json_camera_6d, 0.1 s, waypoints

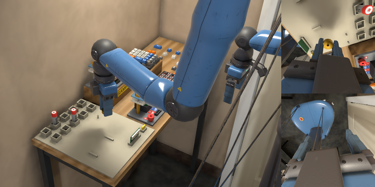R 338 -3 1326, -3 80 60, 58 -47 67, 94. L -116 52 1226, -3 80 60, -43 -55 72, 27. Base. Camera 876, 3 -80 -60
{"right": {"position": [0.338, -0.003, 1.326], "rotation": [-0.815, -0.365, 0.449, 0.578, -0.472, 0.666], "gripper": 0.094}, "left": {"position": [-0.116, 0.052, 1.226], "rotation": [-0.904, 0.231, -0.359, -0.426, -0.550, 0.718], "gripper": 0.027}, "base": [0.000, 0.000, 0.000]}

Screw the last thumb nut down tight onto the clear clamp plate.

{"right": {"position": [0.338, -0.002, 1.327], "rotation": [-0.815, -0.366, 0.449, 0.578, -0.471, 0.666], "gripper": 0.094}, "left": {"position": [-0.098, 0.035, 1.239], "rotation": [-0.869, 0.275, -0.412, -0.494, -0.532, 0.688], "gripper": 0.022}, "base": [0.000, 0.000, -0.001]}
